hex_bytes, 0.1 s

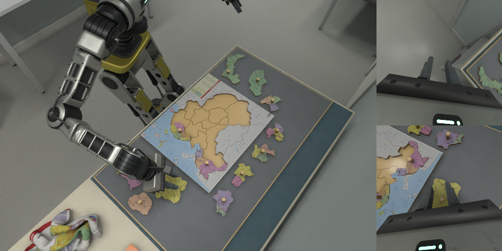R -53 846 277, 57 82 1, 2 0 -100, 30. L 235 793 1107, 57 82 -3, -6 0 -100, 30. Base. Camera 917, -1 86 50, 100 1 0

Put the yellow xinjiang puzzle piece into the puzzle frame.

76E7EB7A38207F67D1BA6800800800800800800BA5800800800
